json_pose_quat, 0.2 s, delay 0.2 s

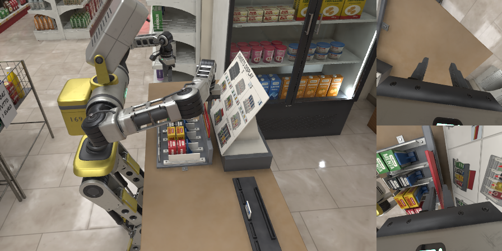R 435 42 161, -1 0 -100, 100 0 -1, 17. L 278 404 151, 0 0 -100, -37 93 0, 53. Base. Camera 276 -941 844, 7 79 -61, 100 -9 -1
{"right": {"position": [0.435, 0.042, 0.161], "rotation": [0.003, -0.706, -0.708, 0.003], "gripper": 0.017}, "left": {"position": [0.278, 0.404, 0.151], "rotation": [0.001, 0.189, -0.982, 0.001], "gripper": 0.053}, "base": [0.000, 0.000, 0.000]}

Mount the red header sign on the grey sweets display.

{"right": {"position": [0.435, 0.037, 0.187], "rotation": [0.004, -0.705, -0.709, 0.002]}}
